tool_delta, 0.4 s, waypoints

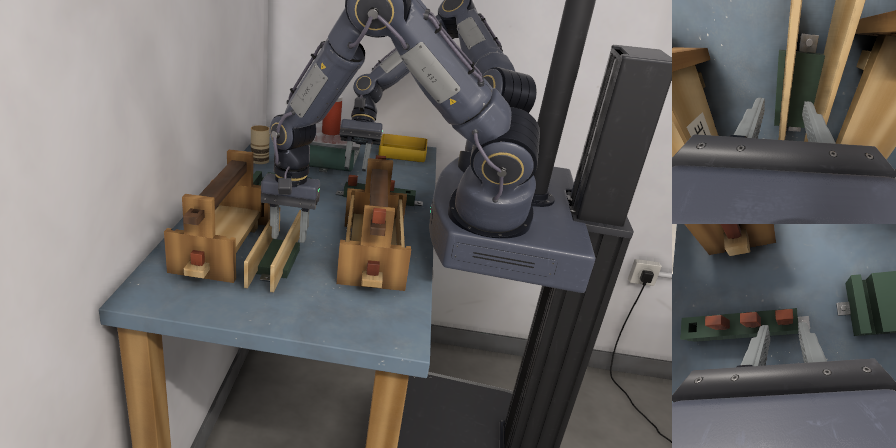R 94 571 1468, -11 77 -63, -99 0 16, 36. L -58 575 1065, 0 100 0, -99 0 16, 48. Base. Camera 647, 3 46 89, 100 -7 0

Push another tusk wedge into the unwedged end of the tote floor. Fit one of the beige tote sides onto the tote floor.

R501500534500501500500 L501501500500500500500
